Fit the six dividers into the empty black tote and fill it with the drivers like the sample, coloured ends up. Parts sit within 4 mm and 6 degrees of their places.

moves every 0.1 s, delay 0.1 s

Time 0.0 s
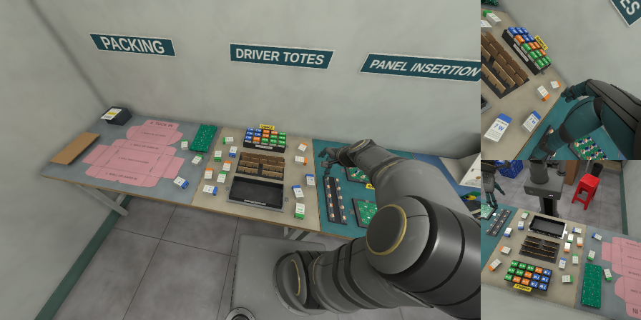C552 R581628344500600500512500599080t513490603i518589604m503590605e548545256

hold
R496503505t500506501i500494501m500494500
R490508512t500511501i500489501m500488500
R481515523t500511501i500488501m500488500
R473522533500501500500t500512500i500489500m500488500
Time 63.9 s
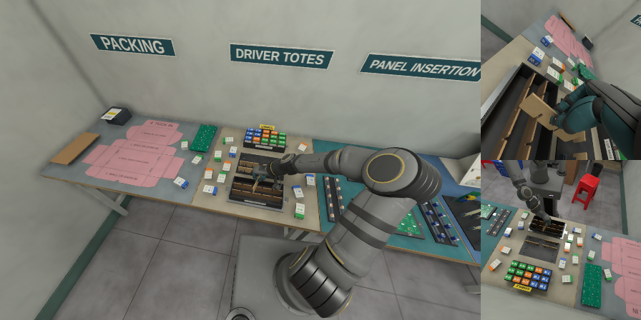C552 R520665350496600502411495546000t512534604i517543606m505544605e573564290

R488506488500476501500e500509512
R493504493500487501500e500506508
R497502497500494501500e500503504
hold
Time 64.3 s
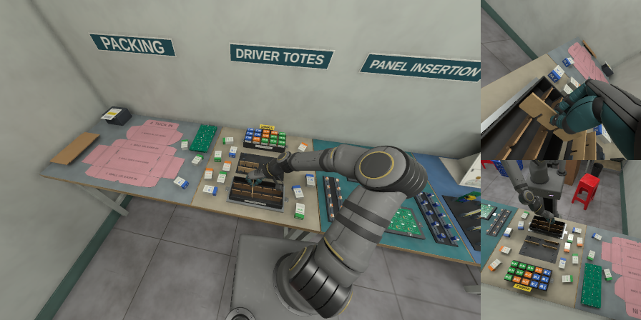C552 R515667346494600501402494521000t512534604i517543606m505544605e573567294

hold
R501500501500503502500
R501501501500505505500
R501501501500506506500
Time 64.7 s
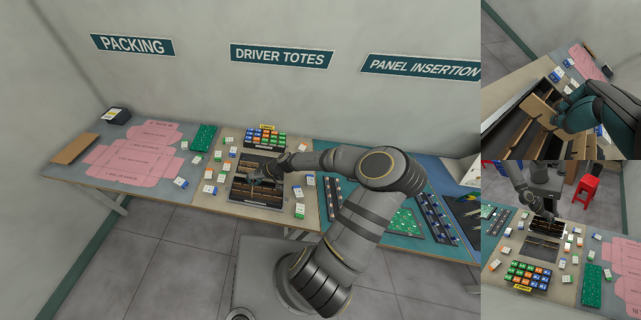C552 R515667346493600501403493521000t512534604i517543606m505544605e573568294

R500501501500506506500
R500502500t506526487m500489494
R500505500
R501510500500500501500
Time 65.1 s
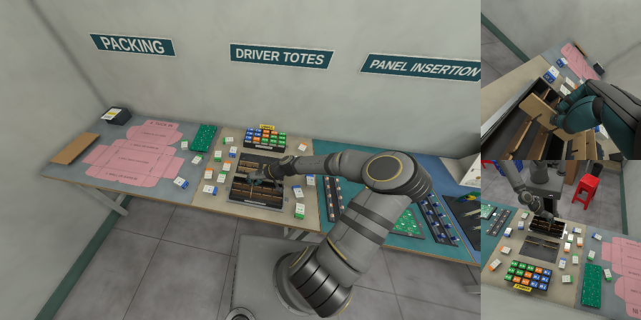C552 R515668346487599502405487527000t513533604i517542605m507544605e578570294

R501515501m497488492
R500519500
R500520500
R500521500t506527486m500491495
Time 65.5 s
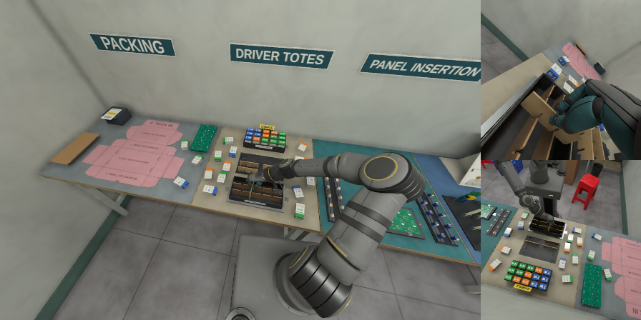C552 R515673346486599502405486527000t513533604i517543606m503543604e580574296

R501519500m501493497
R501517500t504526486i499480489m502492496
hold
hold
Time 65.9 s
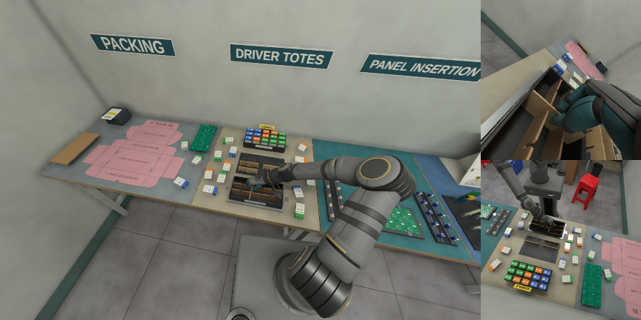C552 R515679346486599502405486527000t514534604i517543606m505544605e581579298

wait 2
Ri498480490m498490494
hold
R500499499
hold
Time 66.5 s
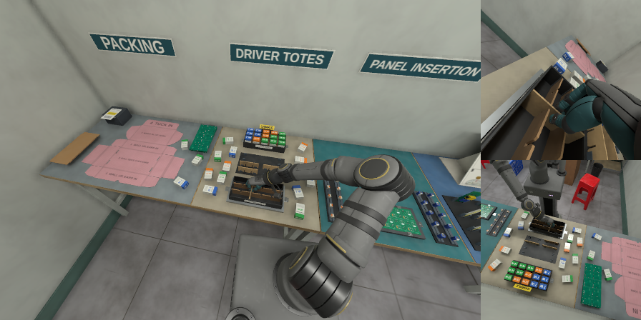C552 R515679346486599502405486527000t514534603i518543606m506544605e581580299

R500499500
R500499500
Rt504525487m498489494
hold
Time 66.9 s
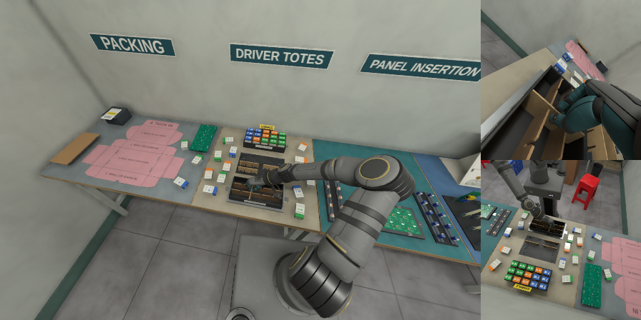C552 R515679346486599502405486527000t515534603i519543606m507544605e581580299

R500496500
R500489500m497488493
R501482500
R501478500
R501478500t504526487m499489494
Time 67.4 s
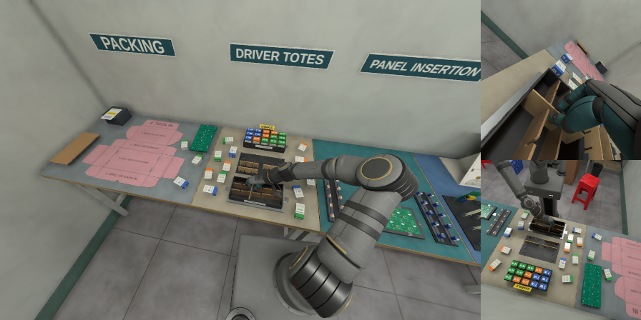C552 R515676346486599502405486527000t515534604i519543606m505544605e581577297

R500479500
R500484500
hold
hold
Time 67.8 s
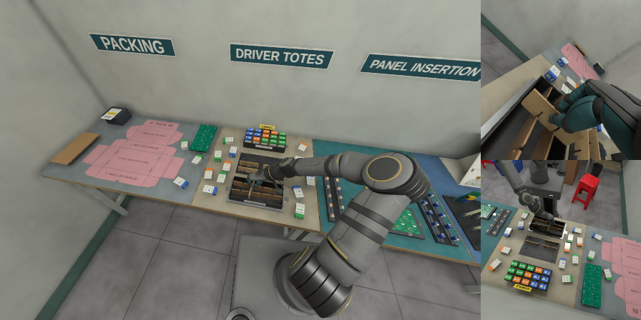C552 R515669346486599502405486527000t515534604i519543606m505543605e579572294

hold
hold
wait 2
R501500501t505526486m499489493
hold
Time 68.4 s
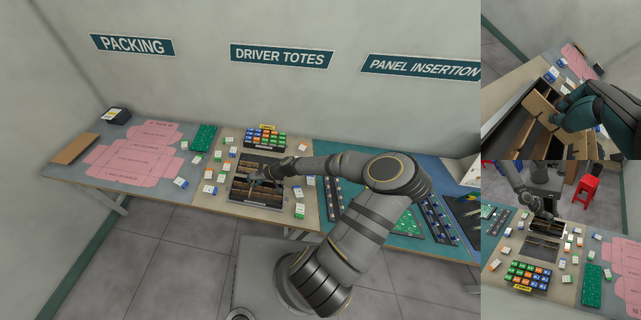C552 R515668346486599502405486527000t515534604i519543606m505543605e579571294

hold
hold
R500500500499494502500
R501500501497489503500
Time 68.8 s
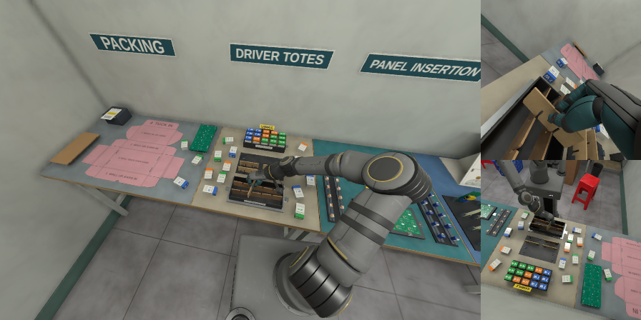C552 R515668346486599502405486527000t516534604i519544606m506543605e579572294

R501501501496485504500
R501501501496485504500
hold
R501500501499495501500
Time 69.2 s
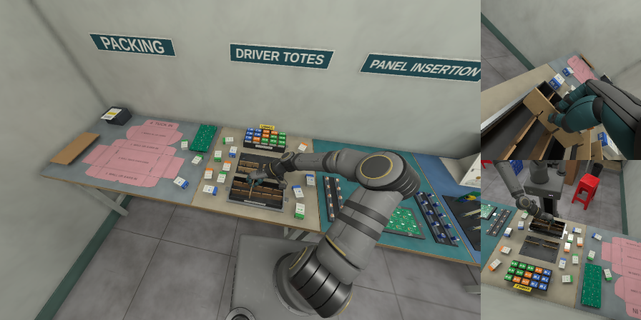C552 R515668346482598495402483511000t516534604i519544606m506543605e578575297

hold
hold
hold
R499502500499498500500
R499505500499496500500
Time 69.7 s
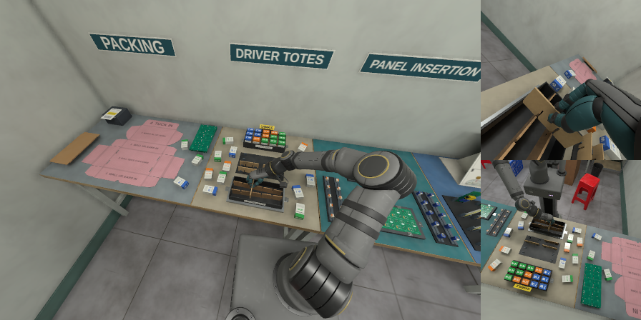C552 R515668346482598494402482509000t516534604i519544606m506543605e578576298

R499510501499496500500
R500514501
R500518500500499500500
R500520500
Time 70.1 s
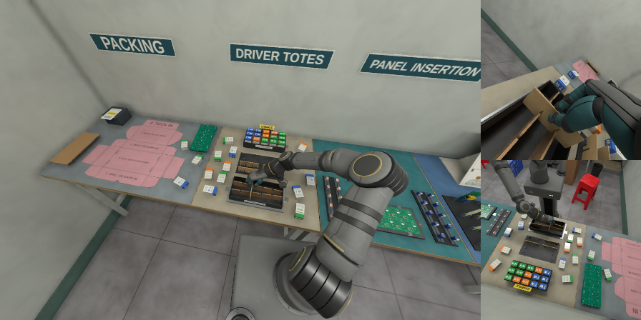C552 R515672346482598492402482505000t516534604i519544606m506543605e578578301

R500520500
R500518500
R501512500
hold
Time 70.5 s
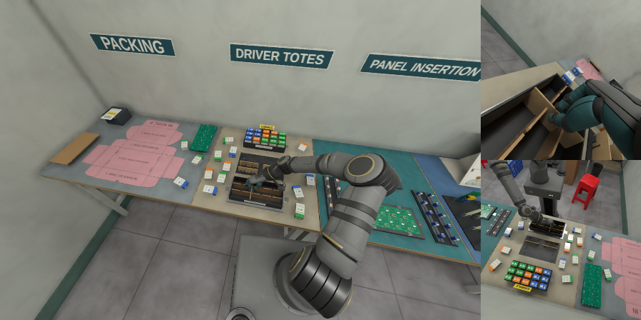C552 R515679346482598492402482505000t516534604i519544606m506543605e578583303

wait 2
R500500500t502514495i498490496m499494497
Rt501500500i500499500m500499500
R500501500t500499500i500501500m500501500
Rt500499500i501501500m501502500
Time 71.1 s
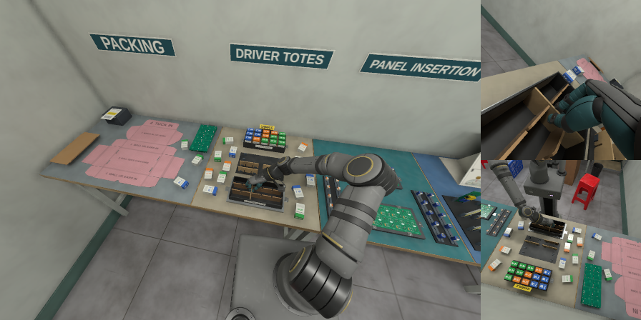C552 R515680346482598492402482505000t516533604i518545606m506543605e579584304

R500501500t500499499i500502499m500502499
R500498500t500498499i500505500m501503500
R500489500500502500500t499494499i500510498m500507500
R501478501501506500500t497493500i500512498m499507501
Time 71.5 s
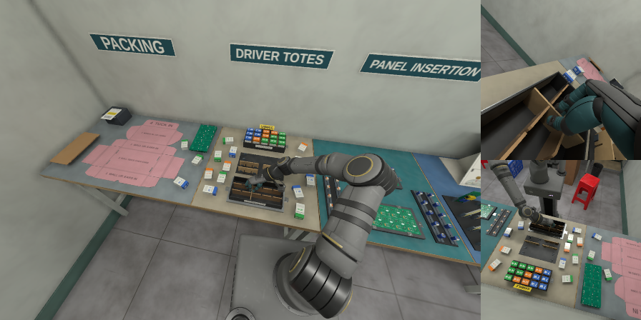C552 R515680346482598492402483505003t516530604i518545606m506546605e578584304

R504465504501512499500t497496501i500508498
R508459509501519498500t498500501i500503500m498503500
R515462516500527497500
R520471522500534497500t499501500
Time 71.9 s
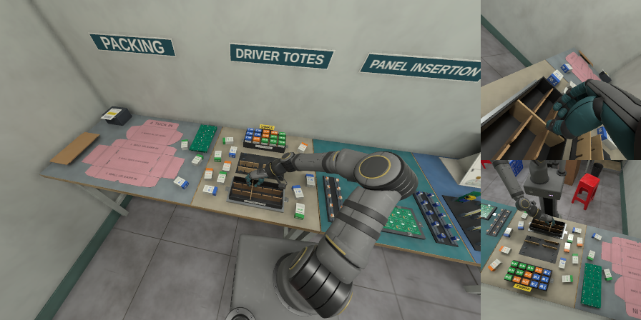C552 R516668348483598496403484521015t513525604i518554605m504552605e579576298

R525484527500538496500i499499500
R527492530500540496500
R527498532499540495500
R527499532499539496500
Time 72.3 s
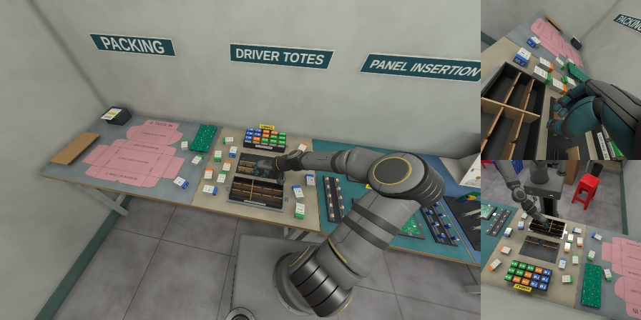C552 R525662358487599503422488561014t513526604i517553605m504553605e578567290

R527500532498539496500
R528500532498539496500
R527501532497540496500
R526503531497540496500
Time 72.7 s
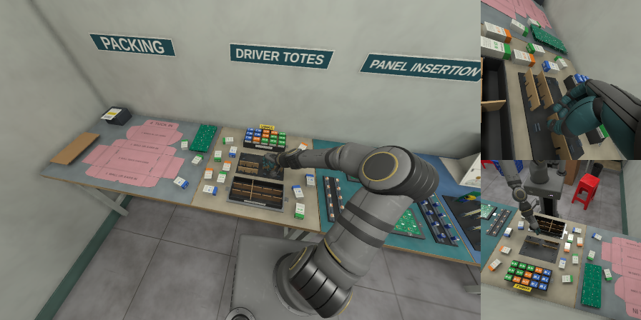C552 R535663369494600504459494591014t513526604i517553605m504553605e571564291

R524509530497539496500e441497521
R522516527497538497500e440506524
R516523520498531497500e455514524
R509525512498523498500e474517521
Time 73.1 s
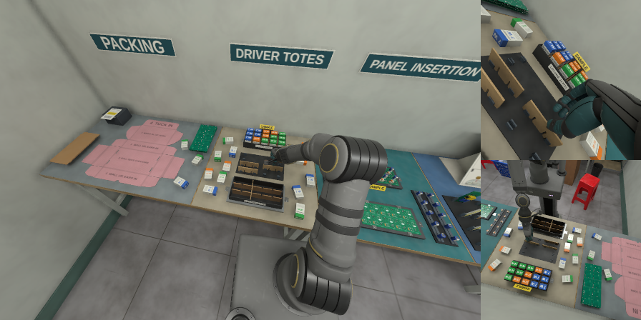C552 R544667379498600501505499600014t513526604i517553605m504553605e553562298

R504519505499512498500e491513514
R501510502
R500503501500501500500
R500500500
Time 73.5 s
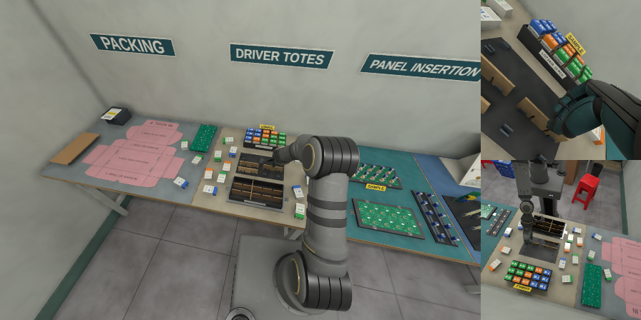C552 R545673381500600500520500598014t513526604i517553605m504553605e546566303

hold
R501501500
R500506500
R500512500
R501516500
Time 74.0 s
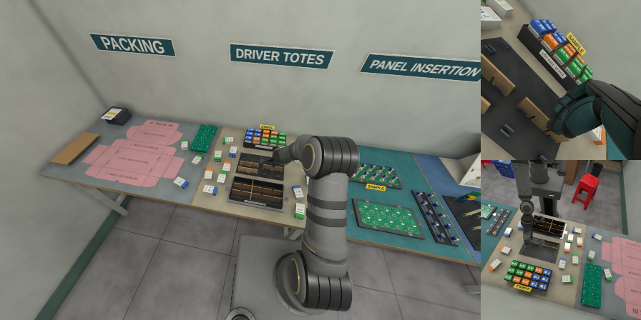C552 R545673381500600500520500598014t513526604i517553605m504553605e547567304

R501516500t500502500i500498500m500498500
R501512499t500505500i500496500m500496500
Ri500496500
Rt500504500i500495500m499496500
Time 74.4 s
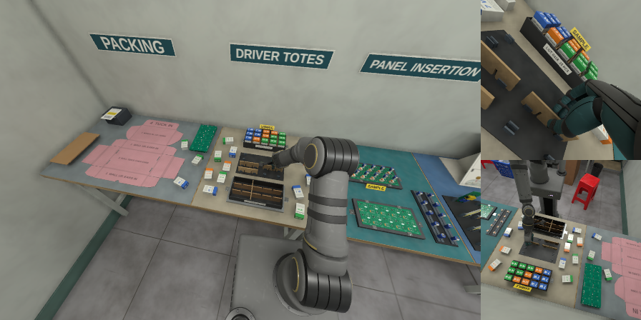C552 R545679381500600500520500598011t513528604i517551605m504551605e550570306

Rt500504500i500495500m499496500
Rt500504500i500495500m500496500
Rt500504500i500495500m500495500
Rt500499500i500498500m500495500
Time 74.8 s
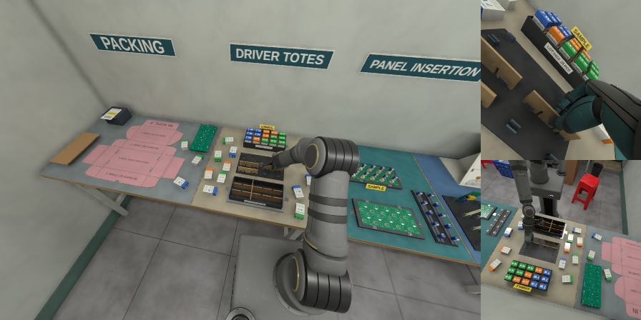C552 R545679380500600500520500598001t513532605i517546606m503547605e550571306

Rt501510496i500493497m500498498
Rt502522490i499487493m501495496
R500498500t504530484i499483490m501493495
R500489500t504528485i499483491
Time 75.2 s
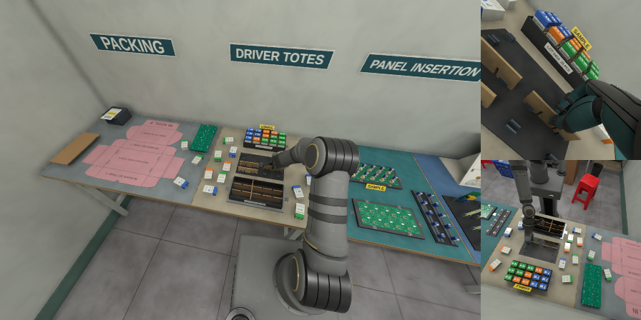C552 R545679380500600500520500598000t513533604i517544605m503545604e550571306

R500479500
R500468498500499500500t504526486m500492496
R499463496500496500500i499482491
R495470490501488500500e500480479
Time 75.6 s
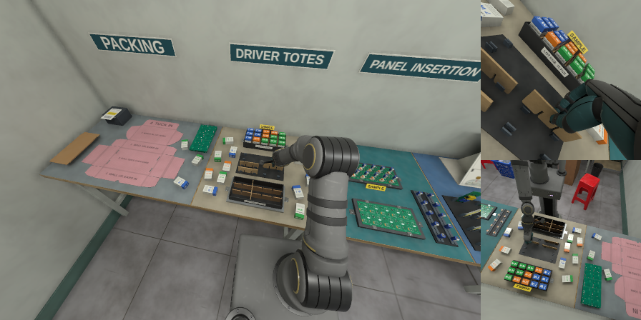C552 R545673380500600500520500598000t513535604i517544605m504545604e546567303

R492482483501479500500e526486481
R490493476500472500500e547492483
R488497471501467500500e557498482
R486498469501464501500
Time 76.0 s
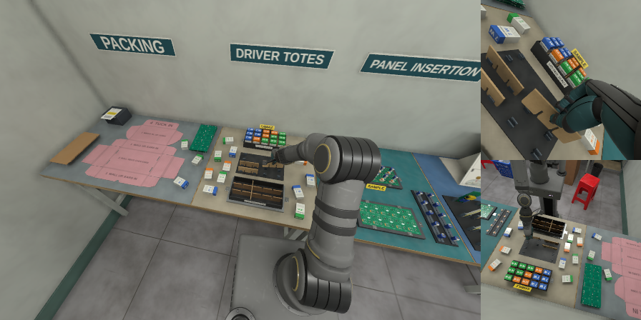C552 R542665375500600501499499600000t513535603i518545605m503545605e552561296

R485498467502461501500
R485499467501460502500
R485499467501460502500
R485500467501461502500
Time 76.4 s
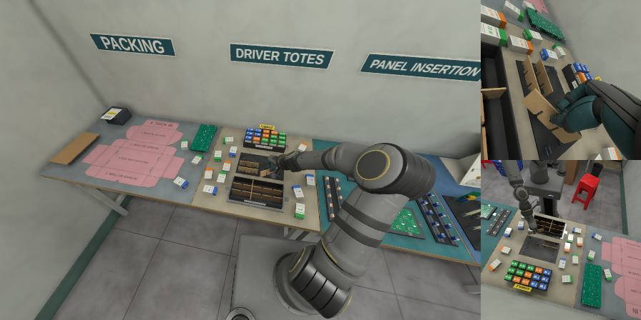C552 R537665364500600503456498590000t513535603i518545605m503545605e569562290

R484500467501461502500t503525487i498481490e519507492
R485500467501461502500
R485501468500461502500
R486503471500463502500
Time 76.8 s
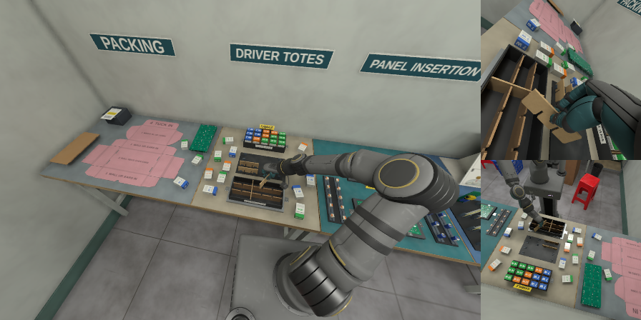C552 R531665353497600503420495559000t513535604i518545605m503545605e577564286

R489505477500470501500
R493506484500479501500
R497504492500489500500
hold
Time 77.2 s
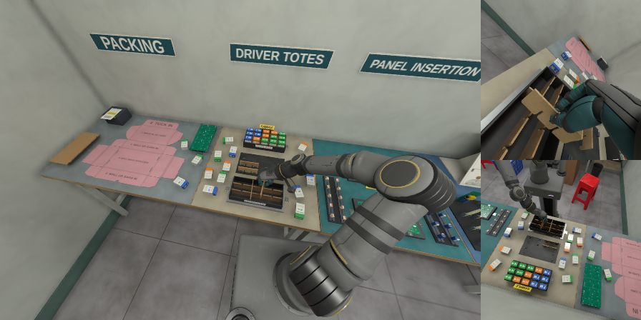C552 R527666344494600502403494525000t513535604i518545605m503545605e579567288

R500500500499499500500
hold
hold
hold
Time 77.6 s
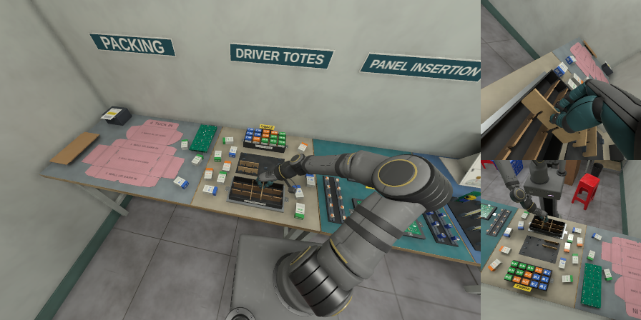C552 R527667343494600501402494521000t513535604i518545605m503545605e579568289

R501500501501498504500
R502501502502496507500
R503503502502496507500
R502506501t502524488m501491495
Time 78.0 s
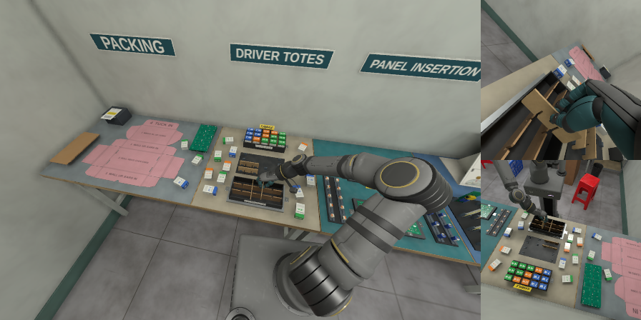C552 R527667343489599502402489518000t513535604i518545605m503545605e582569289

R501510500
R500515500
R500519500
R500521500
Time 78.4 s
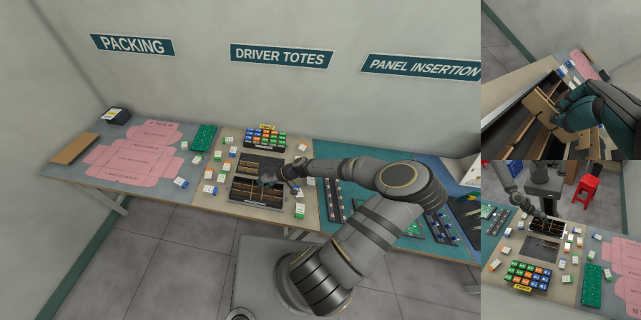C552 R527671343487599502402487516000t513535604i518544605m503545604e584573290

R500522500
R500519500
R500513500
hold
